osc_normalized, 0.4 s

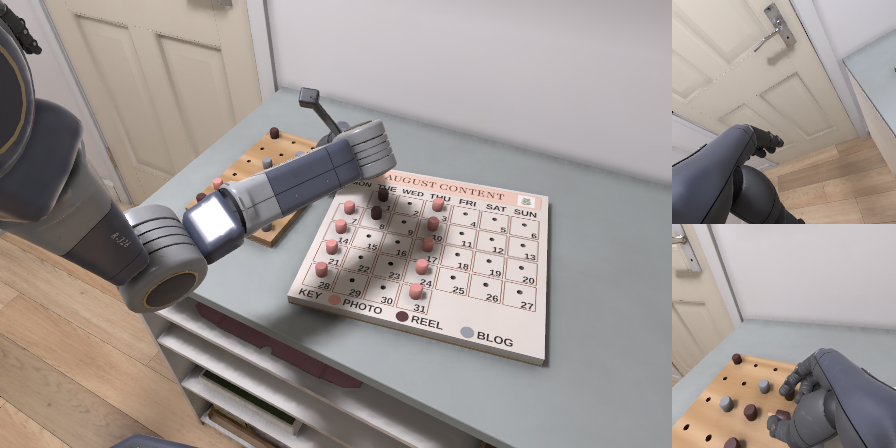R 583 -271 828, 16 67 -73, 97 -22 0, 14, tips 15 27 124, 15 68 126, 6 44 74, -10 40 66, -21 39 59. L 514 207 1006, 0 0 -100, -100 0 0, 96, tips 15 12 123, 21 -106 124, 4 -106 125, -13 -107 122, -28 -104 102. Base. Camera -80 -486 1353, 69 18 -70, 23 -97 -3

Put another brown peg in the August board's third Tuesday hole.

[0.001, 0.002, -0.104, 0.000, 0.000, 0.000, 0.70, 0.000, 0.000, 0.000, 0.000, 0.000, 0.000, 0.000, 0.000, 0.000, 0.000, 0.000, 0.000, 0.000, 0.000, 0.000, 0.000, 0.000, 0.000, 0.000, 0.000, 0.000, -1.00, 0.000, 0.000, 0.000, 0.000, 0.000, 0.000, 0.000, 0.000, 0.000, 0.000, 0.000, 0.000, 0.000, 0.000, 0.000, 0.000, 0.000, 0.000]
